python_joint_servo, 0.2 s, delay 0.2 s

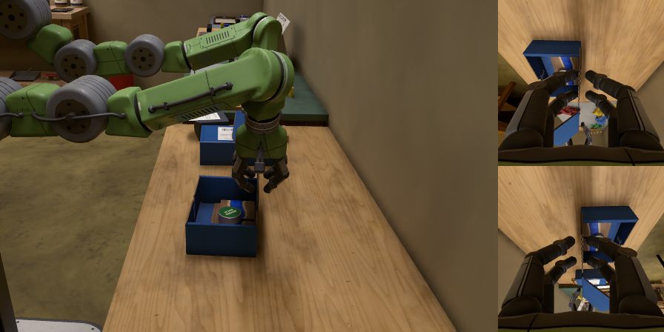R joints 4 49 34 27 149 142 -51, 683 -142 206, 1 39 -92, -100 -1 -2, 16, tips 18 -16 147, 18 16 146, -18 16 146, -18 -15 147. L joints 4 49 36 25 150 140 -50, 683 145 205, 2 -39 -92, 100 1 1, 10, tips 18 14 146, 18 -13 146, -18 -13 147, -18 16 147. Torso joints 671. Base. Camera 670 -940 603, -1 91 -42, 100 3 4
right.servo_j([0.073, 0.861, 0.601, 0.473, 2.608, 2.472, -0.894])
right.gripper.move(0.016)
right.move_thumb(0.018, -0.016, 0.147)
right.move_index(0.018, 0.016, 0.146)
right.move_middle(-0.018, 0.016, 0.146)
right.move_ring(-0.018, -0.015, 0.147)
left.servo_j([0.075, 0.853, 0.635, 0.433, 2.623, 2.446, -0.874])
left.gripper.move(0.010)
left.move_thumb(0.018, 0.014, 0.146)
left.move_index(0.018, -0.013, 0.146)
left.move_middle(-0.018, -0.013, 0.147)
left.move_ring(-0.018, 0.016, 0.147)
torso.move(0.671)
base.move(0.000, 0.000, 0.000)

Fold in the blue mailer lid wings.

right.servo_j([0.072, 0.859, 0.596, 0.477, 2.613, 2.466, -0.890])
right.gripper.move(0.002)
right.move_thumb(0.018, -0.007, 0.147)
right.move_index(0.018, 0.009, 0.146)
right.move_middle(-0.018, 0.009, 0.146)
right.move_ring(-0.018, -0.007, 0.147)
left.servo_j([0.073, 0.850, 0.633, 0.437, 2.626, 2.442, -0.870])
left.gripper.move(0.000)
left.move_thumb(0.018, 0.006, 0.147)
left.move_index(0.018, -0.005, 0.147)
left.move_middle(-0.018, -0.004, 0.147)
left.move_ring(-0.018, 0.007, 0.147)
